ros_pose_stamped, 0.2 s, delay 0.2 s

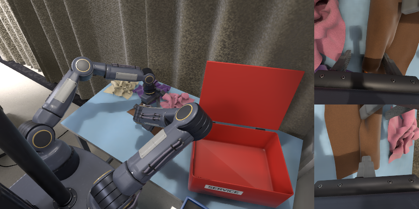R 507 -93 37, 59 -2 -81, 80 -14 58, 0. L 586 -4 16, -4 -17 -99, -98 18 0, 72. Base. Camera -66 -451 868, 59 38 -72, 54 -84 0
right_pose: {position: {x: 0.5071, y: -0.0929, z: 0.0367}, orientation: {x: 0.722, y: 0.619, z: 0.227, w: 0.210}}
right_gripper: {position: 0.0000}
left_pose: {position: {x: 0.5864, y: -0.0041, z: 0.0156}, orientation: {x: 0.636, y: -0.767, z: 0.053, w: 0.068}}
left_gripper: {position: 0.0725}
base: {forward: 0.0000, left: 0.0000, turn_left: 0.000}

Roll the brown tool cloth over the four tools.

right_pose: {position: {x: 0.5127, y: -0.1012, z: 0.0233}, orientation: {x: 0.725, y: 0.620, z: 0.219, w: 0.208}}
right_gripper: {position: 0.0002}
left_pose: {position: {x: 0.5867, y: -0.0043, z: 0.0148}, orientation: {x: 0.636, y: -0.766, z: 0.055, w: 0.067}}
left_gripper: {position: 0.0724}
base: {forward: 0.0001, left: 0.0000, turn_left: 0.000}
